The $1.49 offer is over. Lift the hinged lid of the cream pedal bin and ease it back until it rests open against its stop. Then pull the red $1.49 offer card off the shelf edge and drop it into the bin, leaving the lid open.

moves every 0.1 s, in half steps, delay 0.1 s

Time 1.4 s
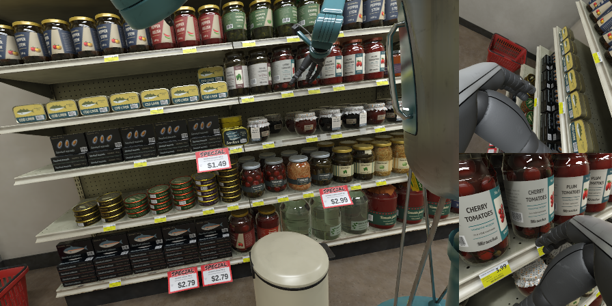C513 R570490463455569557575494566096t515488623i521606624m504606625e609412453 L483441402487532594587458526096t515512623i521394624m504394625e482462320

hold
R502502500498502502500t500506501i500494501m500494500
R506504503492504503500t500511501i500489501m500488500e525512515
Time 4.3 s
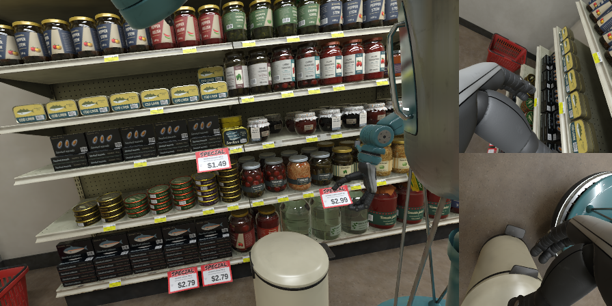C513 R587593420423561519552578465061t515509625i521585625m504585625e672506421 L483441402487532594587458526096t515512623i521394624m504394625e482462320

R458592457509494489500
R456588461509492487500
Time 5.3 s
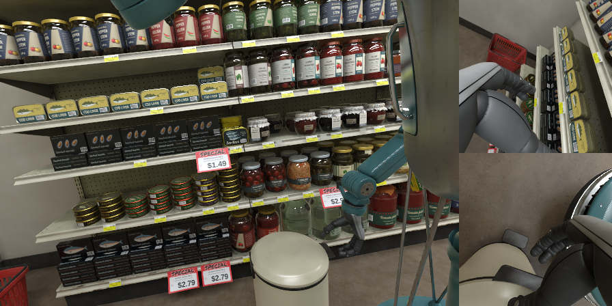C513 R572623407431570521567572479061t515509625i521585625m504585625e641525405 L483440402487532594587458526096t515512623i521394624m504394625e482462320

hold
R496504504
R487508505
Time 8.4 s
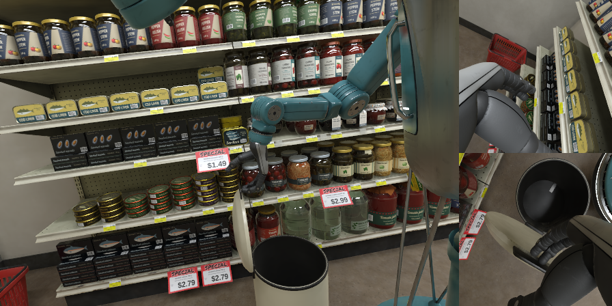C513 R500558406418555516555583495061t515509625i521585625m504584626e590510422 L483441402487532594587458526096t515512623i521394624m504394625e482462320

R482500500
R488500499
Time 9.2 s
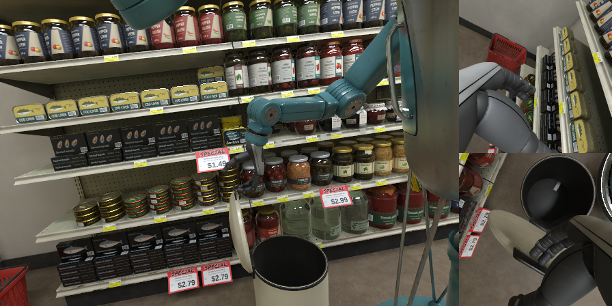C513 R498558407417553518554584498053t515512625i521580625m504580625e588509422 L483441402487532594587458526096t515512623i521394624m504394625e482462320

R530508541521502514500t500510500i500489500m500489500
R524510557526502517500t500509500i500495500m500495500
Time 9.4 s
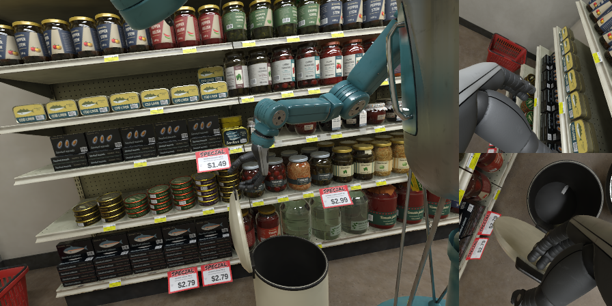C513 R502558410415549521550586503038t515519625i521572625m504573625e591511424 L483441402487532594587458526096t515512623i521394624m504394625e482462320

R519510572530502517500t500503500i500496500m500496500
R512510582530502519500i500499500m500499500
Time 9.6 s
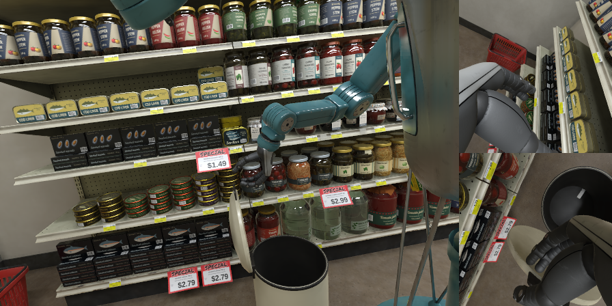C513 R504559417413541527545588512029t516524625i521568625m504569625e596512427 L483441402487532594587458526096t515512623i521394624m504394625e482462320

R507514587530502519500t500506498i500494499m500496499
R503514587532500519500t500503500i500499500m500499500
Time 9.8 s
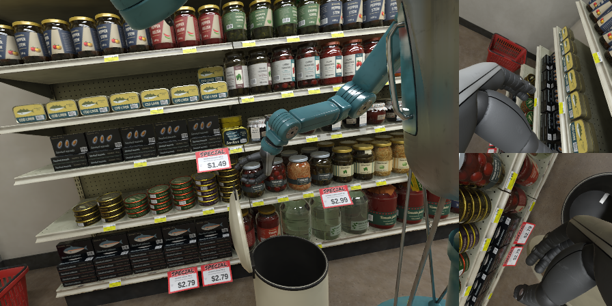C513 R505560426410531531539589522028t515524625i521567625m504568625e600512430 L483441402487532594587458526096t515512623i521394624m504394625e482462320

R501514587532500519500t500506498i500497499m500498499
R499516586530502519500t500499500i500502500m500501500
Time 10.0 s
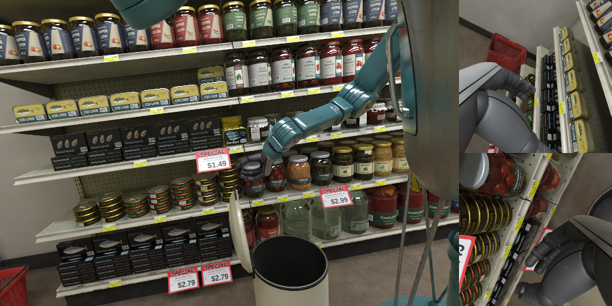C513 R505561436408520534532589533023t516528624i521565625m504566625e603511432 L483441402487532594587458526096t515512623i521394624m504394625e482462320

R497518586530502519500
R494518582530502519500
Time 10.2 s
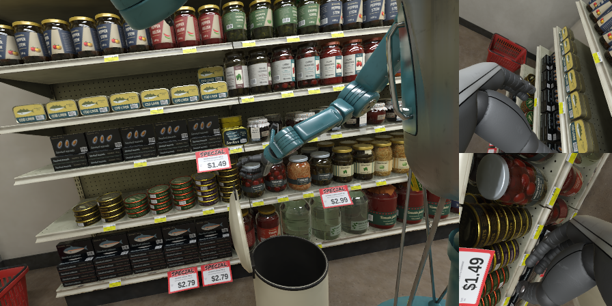C513 R505562445408510537526586543022t516529623i521565625m504566625e604511433 L483441402487532594587458526096t515512623i521394624m504394625e482462320

R492514574526502517500
R494512562523502514500
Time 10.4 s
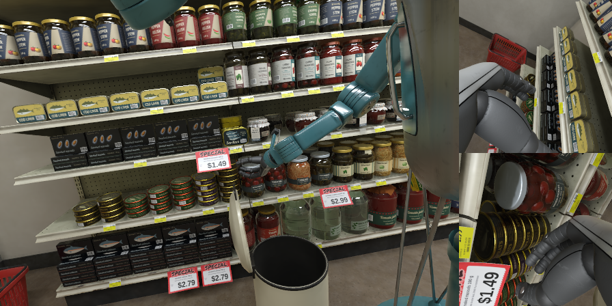C513 R504564454407499538521582553024t515527624i521566625m504567625e604512432 L483441402487532594587458526096t515512623i521394624m504394625e482462320

R495508544517502510500
R497506526509500507500
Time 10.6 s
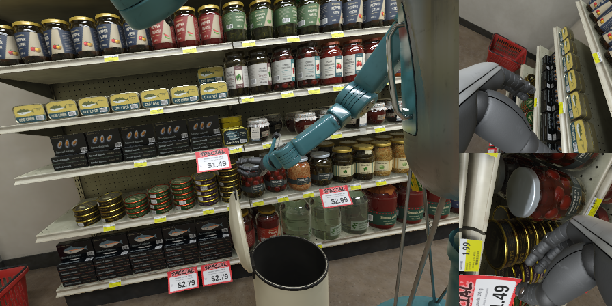C513 R504565460408492538517579559025t515527624i521566625m504567625e602512430 L483441402487532594587458526096t515512623i521394624m504394625e482462320

R499502514
hold
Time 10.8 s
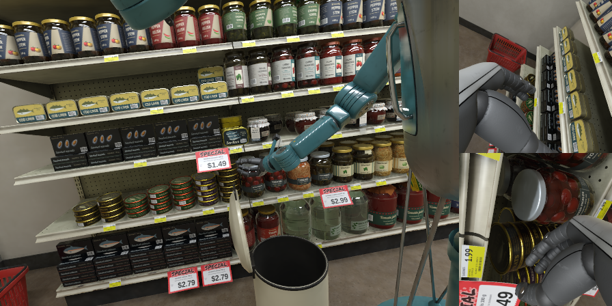C513 R504565463408489537515578561025t515527624i521566625m504567625e600512429 L483440402487532594587458526096t515512623i521394624m504394625e482462320

R500500500
hold
R500500500
R494500501502502500500
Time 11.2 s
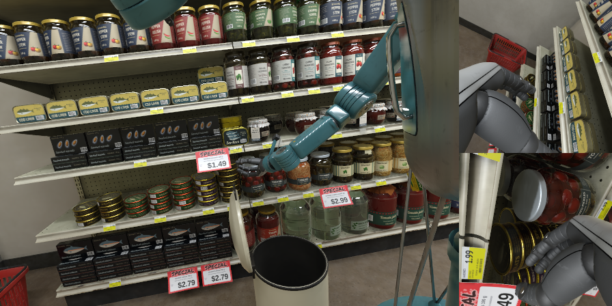C513 R504565463408489537515578561025t515527624i521566625m504567625e600512429 L483440402487532594587458526096t515512623i521394624m504394625e482462320

R486498503
R475496505
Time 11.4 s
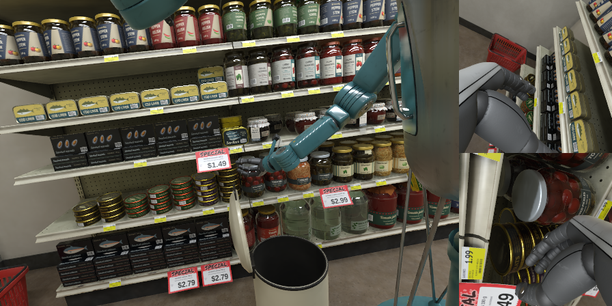C513 R503565463408489538516577561025t515527624i521566625m504567625e599512429 L483440402487532594587458526096t515512623i521394624m504394625e482462320

R467494507
R463492506500502498500
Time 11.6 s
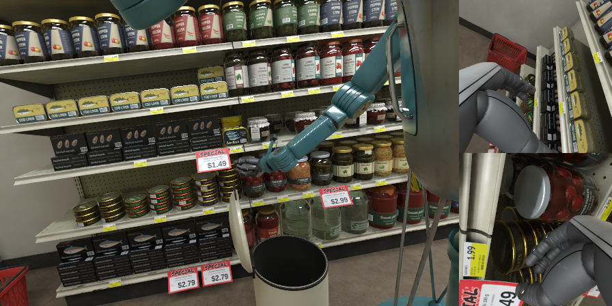C513 R501565463408488538516577562025t515527624i521566625m504567625e597512427 L483441402487532594587458526096t515512623i521394624m504394625e482462320

R461492506
R465492506
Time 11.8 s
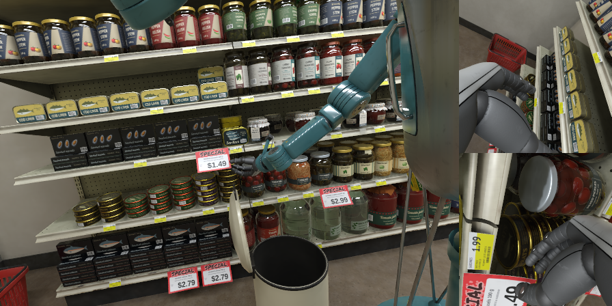C513 R497564464408489538516577562025t515527624i521567625m504567625e592510425 L483441402487532594587458526096t515512623i521394624m504394625e482462320

R473492505
R482494502
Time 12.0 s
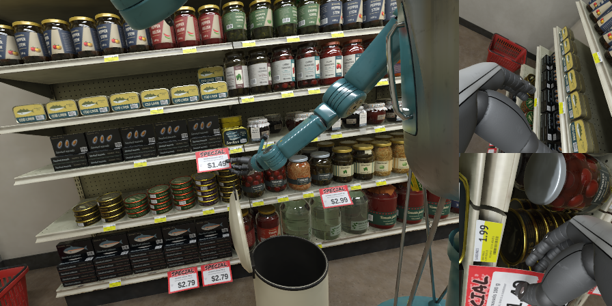C513 R493563465408489539517577562025t515527624i521567625m504567625e588509423 L483441402487532594587458526096t515512623i521394624m504394625e482462320

R488496501
R494498501
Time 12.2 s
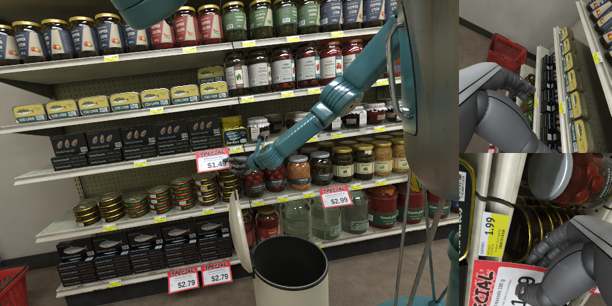C513 R491562465408489539517577562025t515527624i521566625m504567625e585508421 L483441402487532594587458526096t515512623i521394624m504394625e482462320

hold
hold
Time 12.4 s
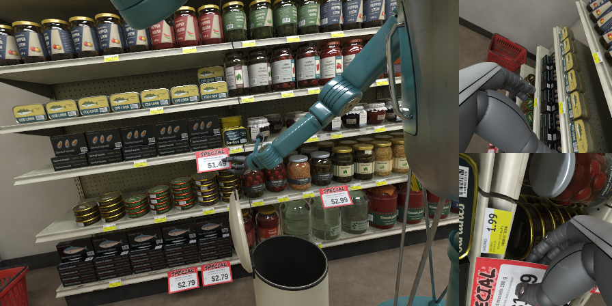C513 R490562466408489539517577562025t515527624i521566625m504567625e584507421 L483441402487532594587458526096t515512623i521394624m504394625e482462320

R500502502t500501501i500499501m500498501
Rt500501500i499500500m500500501
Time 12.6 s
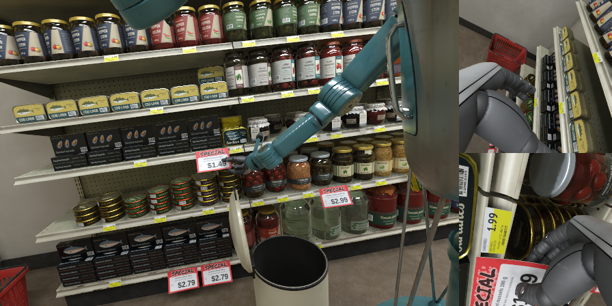C513 R490562466408489539517577562025t515527624i521567625m504567625e584507421 L483441402487532594587458526096t515512623i521394624m504394625e482462320

R500502502t500505499i500497499m500498499
Rt500504500i500495500m500495500
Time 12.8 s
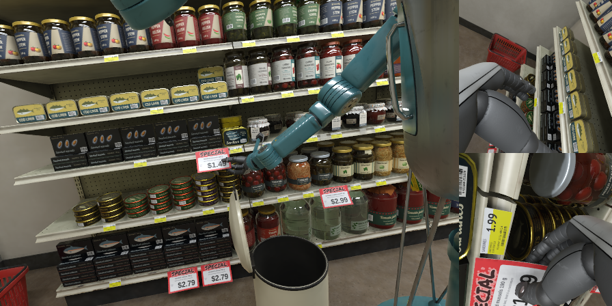C513 R490562466408489539517577562023t516528624i521566625m504566626e584507420 L483441402487532594587458526096t515512623i521394624m504394625e482462320

Ri500496501
Rt500502501m500496501
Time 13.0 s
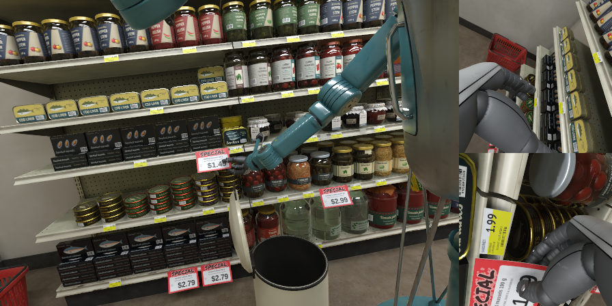C513 R490562466408489539517577562018t516531624i521563625m504563625e584507420 L483441402487532594587458526096t515512623i521394624m504394625e482462320

Rt500503500i500494500m500494500
Rt499504500i500493499m500494499
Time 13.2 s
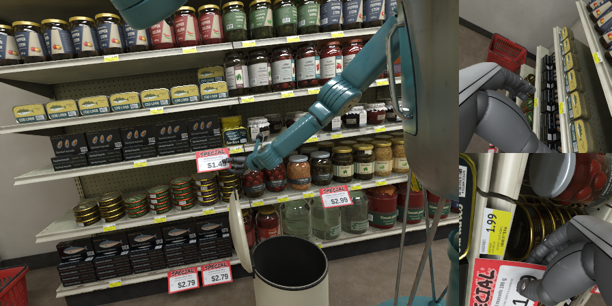C513 R490562466408489539517577562015t516532624i521562626m504561626e584507420 L483441402487532594587458526096t515512623i521394624m504394625e482462320

Rt499505500i500493499m500494499
Ri500494500m500494500
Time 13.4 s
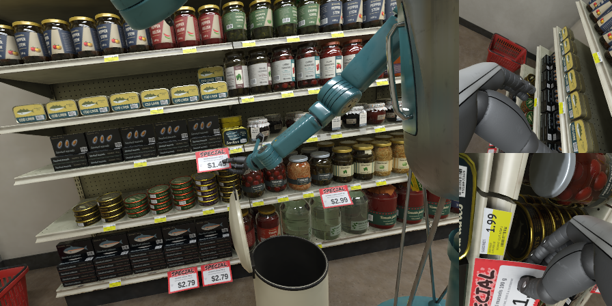C513 R490562466408489539517577562008t515534624i521557625m504557625e584507420 L483441402487532594587458526096t515512623i521394624m504394625e482462320

Rt500499500i500496500
Rt500502499i500498500m500501500
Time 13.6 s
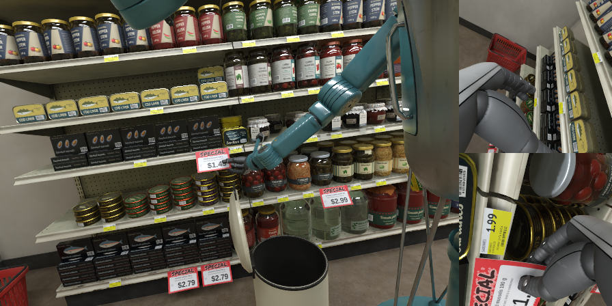C513 R490562466408489539517577562004t515535625i521554626m504554625e584507420 L483440402487532594587458526096t515512623i521394624m504394625e482462320

Rt501506498i500499499m500501499
Rt501508498i500499499m500500499
Rt501508498i500498499
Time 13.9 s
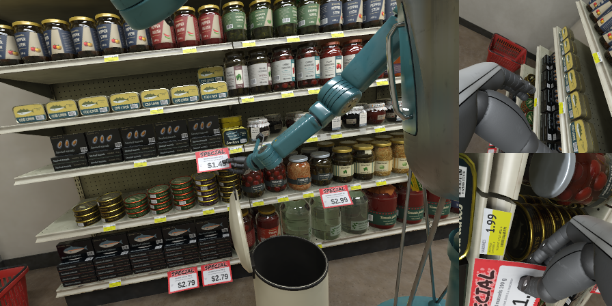C513 R490562466408489539517577562002t515535624i521552625m504554625e584507420 L483440402487532594587458526096t515512623i521394624m504394625e482462320

Rt501508498i500498499
Rt501509497m500498499
Rt501509497i500498499
Rt501510497i500498499
R502500500i500497499m501497499
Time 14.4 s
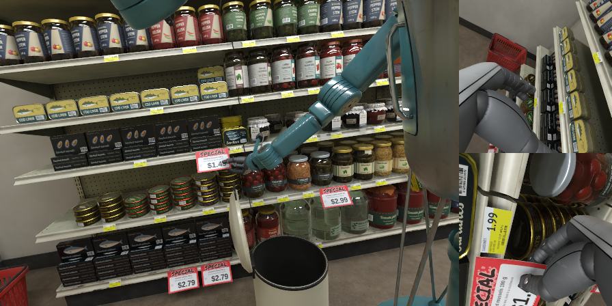C513 R490562466408489539517577562000t515537624i521550624m504553625e584507420 L483440402487532594587458526096t515512623i521394624m504394625e482462320

R502500496
R505498490
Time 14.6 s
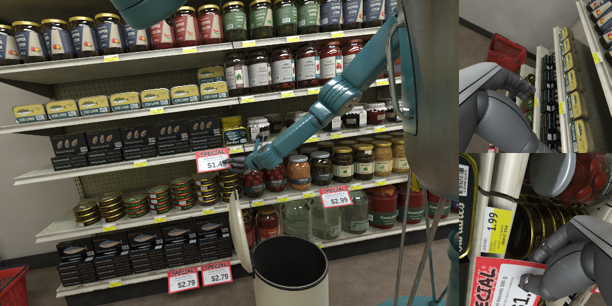C513 R490562466408489539517577562000t515538624i521550624m504554625e584507420 L483441402487532594587458526096t515512623i521394624m504394625e482462320

R508494481m500496498
R513488469t501506498
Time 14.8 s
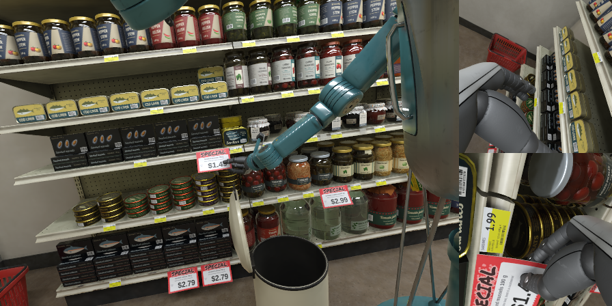C513 R491562464409489539517577562000t515539624i521551624m505553625e585508421 L483441402487532594587458526096t515512623i521394624m504394625e482463320

R520486462t500504499i499497499m500498499
R526486459t500505499
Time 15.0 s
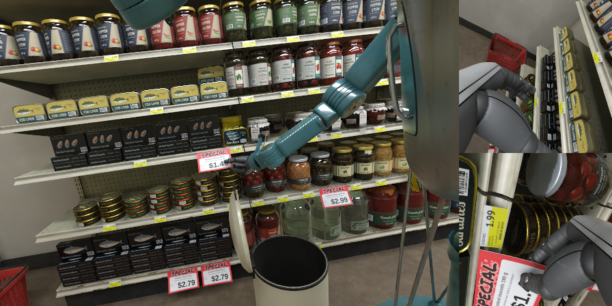C513 R492560461409489539517577561000t516539624i521551624m504552624e588509423 L483441402487532594587458526096t515512623i521394624m504394625e482462320

R526486460t500506498i499496498
R519488470t501508498i500495498
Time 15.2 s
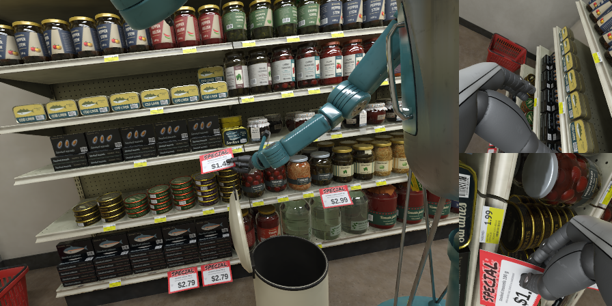C513 R495559456409490539517577561000t515539624i521551624m505552624e593511425 L483440402487532594587458526096t515512623i521394624m504394625e482462320

R512494479t501507498i500496499
R505498490t500505498i500497499
